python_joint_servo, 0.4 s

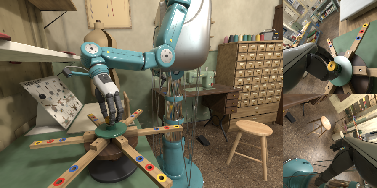R joints -31 49 -33 116 -129 81 28, 2 -254 79, 3 28 -96, -100 -4 -4, 96, tips 15 -12 123, 21 106 124, 4 106 125. L joints 16 12 23 81 -32 -110 101, 316 515 165, 0 0 -100, 71 -70 0, 33, tips 15 -23 124, 24 -71 126, 7 -71 125. Torso joints 538. Base. Camera 204 900 329, 2 -97 -24, -100 -1 -5
right.servo_j([-0.534, 0.856, -0.581, 2.026, -2.244, 1.418, 0.496])
right.gripper.move(0.096)
right.move_thumb(0.015, -0.012, 0.123)
right.move_index(0.021, 0.106, 0.124)
right.move_middle(0.004, 0.106, 0.125)
left.servo_j([0.278, 0.207, 0.398, 1.408, -0.560, -1.920, 1.771])
left.gripper.move(0.033)
left.move_thumb(0.015, -0.023, 0.124)
left.move_index(0.024, -0.071, 0.126)
left.move_middle(0.007, -0.071, 0.125)
torso.move(0.538)
base.move(0.000, 0.000, 0.000)

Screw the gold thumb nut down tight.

right.servo_j([-0.535, 0.856, -0.581, 2.027, -2.245, 1.417, 0.496])
left.servo_j([0.144, 0.232, 0.339, 1.567, -0.488, -1.814, 1.567])
left.gripper.move(0.023)
left.move_thumb(0.015, -0.026, 0.125)
left.move_index(0.024, -0.066, 0.126)
left.move_middle(0.007, -0.064, 0.125)
